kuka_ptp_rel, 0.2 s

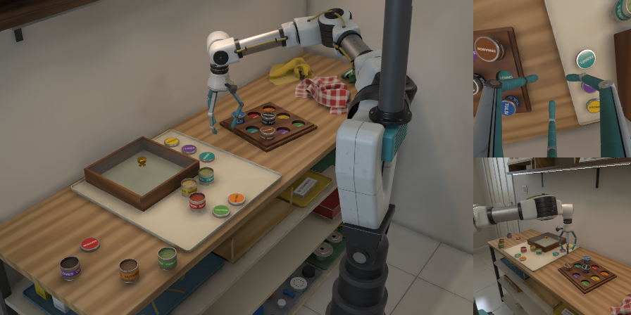R joints 107 54 -115 89 98 -76 0, 636 -401 77, -1 0 -100, 85 53 0, 69, tips 0 -41 199, 36 20 199, -36 20 199. Torso joints 304. Base. Camera -211 1107 1047, 39 -75 -54, -89 -46 0

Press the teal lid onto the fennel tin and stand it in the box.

PTP_REL {A1 -0.97, A2 -2.61, A3 -0.15, A4 3.67, A5 -1.39, A6 1.69, A7 8.58}
SET_torso({t1 2.2})
